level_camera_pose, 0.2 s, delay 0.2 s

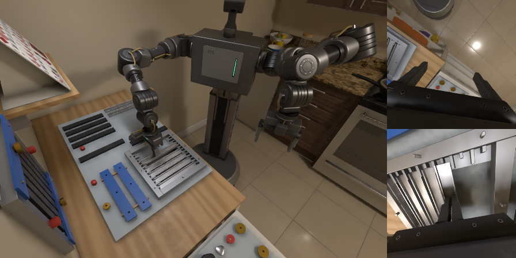R -154 721 622, 11 99 -12, -64 16 75, 4. L 319 502 502, 0 100 0, 91 0 -41, 110. Base. Camera 1621, 3 66 75, 100 -4 0
R461680406511599488436516575004 L580625375500600500591500459110 B500500500

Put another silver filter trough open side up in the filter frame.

R462683406505600494435508576009
